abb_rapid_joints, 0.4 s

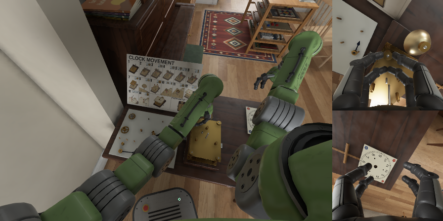R joints 46 29 64 17 55 -141 9, 462 -594 204, 0 0 -100, 100 0 0, 69, tips 18 -43 146, 18 43 147, -18 43 147, -18 -43 147. L joints -52 39 18 53 54 -140 -160, 430 -252 113, 0 0 -100, 7 -100 0, 16, tips 19 16 146, 18 -16 146, -18 -6 143, -18 7 143. Torso joints 688. Base. Camera 104 -19 743, 55 -12 -82, -21 -98 0
T_ROB_R: MoveAbsJ [46.1,28.6,63.7,17.4,55.1,-141.4,8.9], vmax, fine, tool0;
T_ROB_R: g_MoveTo 69.4;
T_ROB_R: Set_thumb [18.0,-42.6,146.3];
T_ROB_R: Set_index [18.4,42.8,146.6];
T_ROB_R: Set_middle [-18.4,43.0,146.7];
T_ROB_R: Set_ring [-18.4,-43.2,146.9];
T_ROB_L: MoveAbsJ [-52.2,38.8,17.7,52.6,53.8,-139.8,-160.1], vmax, fine, tool0;
T_ROB_L: g_MoveTo 15.6;
T_ROB_L: Set_thumb [18.6,15.8,146.1];
T_ROB_L: Set_index [18.4,-15.8,146.2];
T_ROB_L: Set_middle [-18.4,-6.4,142.8];
T_ROB_L: Set_ring [-18.4,6.7,142.9];
Set_torso [688.1];
Set_base [0.0,0.0,0.0];

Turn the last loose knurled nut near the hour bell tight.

T_ROB_R: g_MoveTo 69.5;
T_ROB_R: Set_index [18.4,43.0,146.6];
T_ROB_R: Set_middle [-18.4,43.0,146.8];
T_ROB_R: Set_ring [-18.4,-43.7,146.8];
T_ROB_L: MoveAbsJ [-52.1,38.9,18.0,52.4,54.1,-140.1,-159.7], vmax, fine, tool0;
T_ROB_L: g_MoveTo 17.8;
T_ROB_L: Set_thumb [18.7,16.9,146.3];
T_ROB_L: Set_index [18.4,-16.8,146.2];
T_ROB_L: Set_middle [-18.4,-7.3,142.8];
T_ROB_L: Set_ring [-18.4,7.6,142.9];
Set_base [0.0,0.1,0.0];
